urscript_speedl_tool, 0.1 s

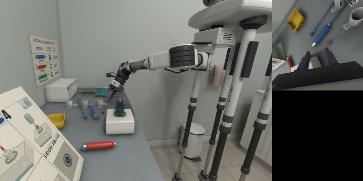R -153 269 734, -48 83 -29, 8 37 93, 49. Base. Camera 367, 1 26 96, 100 -5 0

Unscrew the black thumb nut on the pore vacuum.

speedl(in_tool([-0.056, -0.082, -0.077, -0.35, -0.18, 1.96]), a=5)
rq_move(142)
set_base([0.000, 0.000, 0.00])
